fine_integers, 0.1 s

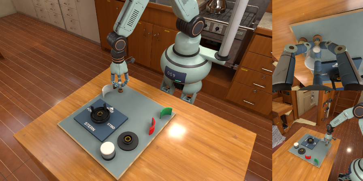R 417 -168 66, 0 0 -100, 71 71 0, 12, tips 0 -16 146, 11 7 146, -11 7 146. Base. Camera 974 342 713, -59 -43 -68, -59 81 0
41720,-16838,6618,11997,29005,-4,1183,0,-1645,14553,1082,670,14608,-1057,681,14600,0,0,0

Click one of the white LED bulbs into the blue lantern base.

43490,-16419,10618,11522,29294,-237,1876,0,722,13075,-1943,-1137,12074,1970,-1127,12071,-21,2,0
